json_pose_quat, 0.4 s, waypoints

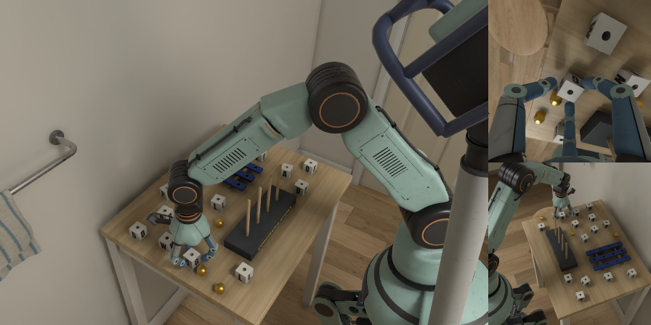R 454 214 33, 0 0 -100, -24 -97 0, 46, tips 0 -31 147, 27 16 147, -27 16 147. Base. Camera 101 727 880, 30 -69 -66, -91 -42 3
{"arm": {"position": [0.454, 0.214, 0.033], "rotation": [0.001, 0.993, -0.122, 0.000], "gripper": 0.046, "thumb": [0.000, -0.031, 0.147], "index": [0.027, 0.016, 0.147], "middle": [-0.027, 0.016, 0.147]}, "base": [0.000, 0.000, 0.000]}

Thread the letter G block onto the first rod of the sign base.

{"arm": {"position": [0.454, 0.214, 0.030], "rotation": [0.001, 0.993, -0.122, 0.001], "gripper": 0.040, "thumb": [0.000, -0.028, 0.146], "index": [0.022, 0.013, 0.146], "middle": [-0.023, 0.013, 0.146]}}
